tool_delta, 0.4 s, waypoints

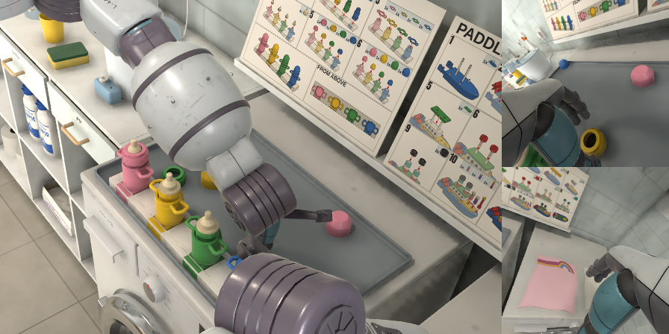R 160 608 327, 0 100 0, 97 -1 26, 119, tips 21 -14 152, 30 130 154, 6 130 154. L 65 858 772, 1 100 0, 9 0 -100, 66, tips 22 -15 153, 34 -101 155, 9 -101 155. Camera 912, 4 66 75, 100 -6 0

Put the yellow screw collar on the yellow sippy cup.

R500500500i500500500m500500500 L499500524500500500478t500488500i500512500m500512500
